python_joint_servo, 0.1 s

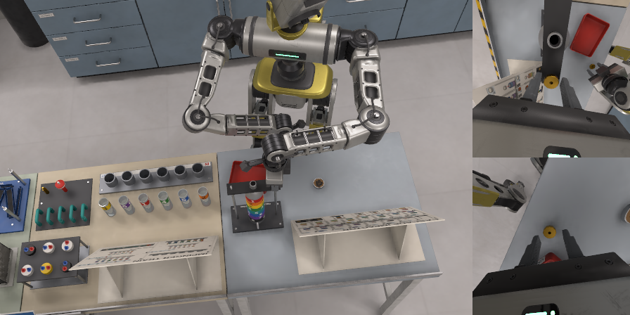R joints 72 10 -111 112 -116 76 -43, 259 9 40, 0 -1 -100, 48 88 0, 44. L joints 93 14 -82 78 91 -99 163, 481 24 281, 0 0 -100, -99 -15 0, 38. Torso joints 453. Base. Camera 1116 150 1625, -45 -17 -88, -21 97 -8
right.servo_j([1.258, 0.182, -1.935, 1.959, -2.028, 1.326, -0.752])
right.gripper.move(0.044)
left.servo_j([1.620, 0.238, -1.431, 1.364, 1.591, -1.732, 2.853])
left.gripper.move(0.038)
torso.move(0.453)
base.move(0.000, 0.000, 0.000)

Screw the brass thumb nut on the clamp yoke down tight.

left.servo_j([1.620, 0.237, -1.430, 1.364, 1.591, -1.732, 2.868])
